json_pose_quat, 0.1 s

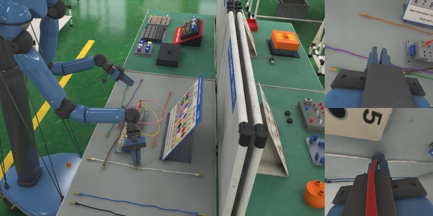R 615 -332 17, 19 -43 -88, 91 41 0, 8. L 480 249 99, 82 0 -58, 0 -100 0, 12. Base. Camera 805 -1577 1189, -6 83 -56, 99 11 6
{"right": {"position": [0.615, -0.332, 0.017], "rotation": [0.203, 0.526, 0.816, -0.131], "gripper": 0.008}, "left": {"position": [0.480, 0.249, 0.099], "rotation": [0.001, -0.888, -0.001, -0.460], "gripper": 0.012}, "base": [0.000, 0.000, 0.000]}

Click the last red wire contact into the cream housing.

{"right": {"position": [0.615, -0.332, 0.031], "rotation": [0.211, 0.545, 0.805, -0.107], "gripper": 0.000}, "left": {"position": [0.481, 0.249, 0.099]}}
